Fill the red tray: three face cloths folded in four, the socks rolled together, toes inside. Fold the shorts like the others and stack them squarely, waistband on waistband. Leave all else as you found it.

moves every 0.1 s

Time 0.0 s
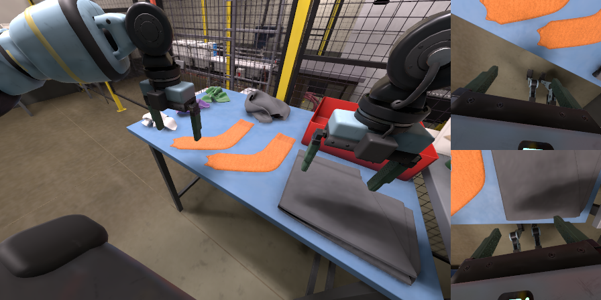C542 R560559302500600500591500459110e613516247 L470556337499600500592501460110e399516312 E524542

hold
R500497500e500503501 L500497500e502504503
R500491500e500505503 L500491500e502508505
R500484500e499502504 L500484500e503506506
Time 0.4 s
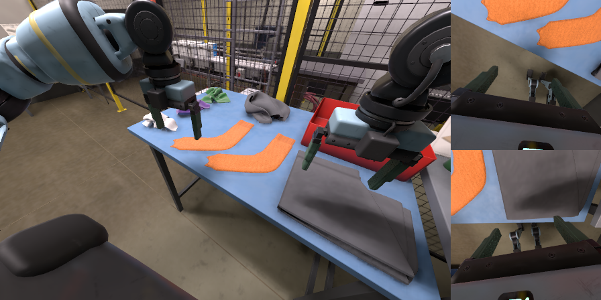C542 R560558302500600500591500459110e613520248 L470555337499600500592501460110e400520314 E524542

R500478500e498496503 L500478500e504501505
R500473500501500500500e496492503 L500474500501500500500e506498505
R500476500e497490502 L500476499e505495503
R500480500e497488501 L500480499e504492502
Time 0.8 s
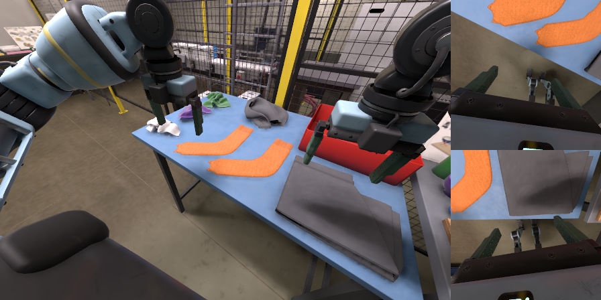C542 R561556305500600501591500459110e612525252 L471553339499600501592501460110e403528318 E524542

R500480500e497487501 L500480500e503491501
R500479500e496485501 L500479501e505490502
R500480500e497485501 L500480500e504489501
R500483500e497487501 L500483500e504491500
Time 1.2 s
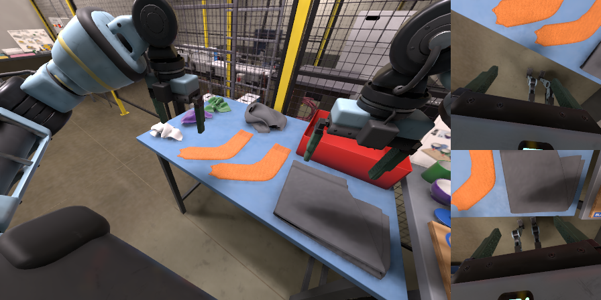C542 R562556307500600501591500459110e612528254 L472553342499600501592501460110e406532321 E524542

R500486500e497490501 L500486500e504493500
R500486500e497490500 L500487500e502489499
R500490500e497491499 L501490501499500500500e500486497
R500497500499500500500e498498500 Le499492498
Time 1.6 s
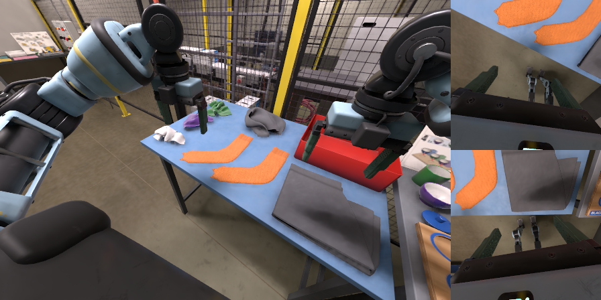C542 R563559310500600501591500459110e612532257 L474557345499600500592501460110e408536323 E524542

Re499503501 L500501500
hold
R500498500
hold
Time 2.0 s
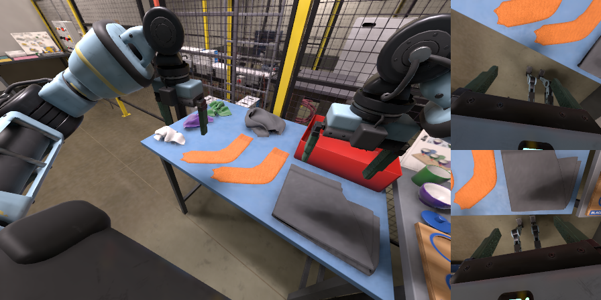C542 R563560310500600500591500459110e612533257 L473557344499600500592501460110e408535323 E524542

hold
B503502501
B508506503
B514511505
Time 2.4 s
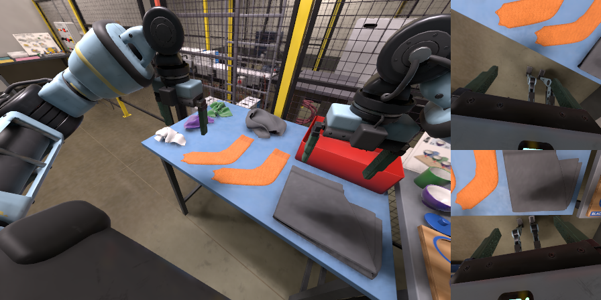C542 R563559310500600500591500459110e612533256 L473557344499600500592501460110e408535323 E524542

B519516507
B525521508
B530525510
B534528512
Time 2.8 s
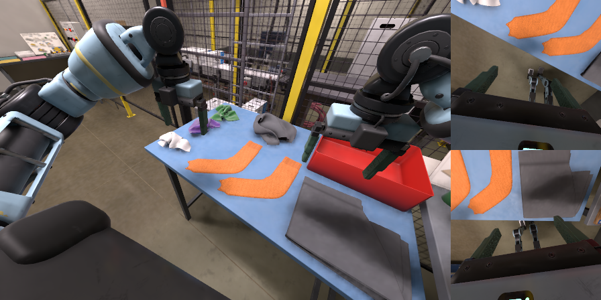C542 R563559310500600500591500459110e613533254 L473557344499600500592501460110e409535321 E524542

B537531513
B540534514
B542536515
B544537516
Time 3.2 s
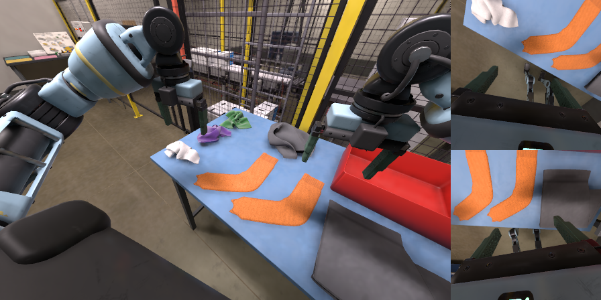C542 R563559310500600500591500459110e613533253 L473557344499600500592501460110e410535320 E524542

B545537516
R500500501 B544537516
B543536515
B541534514
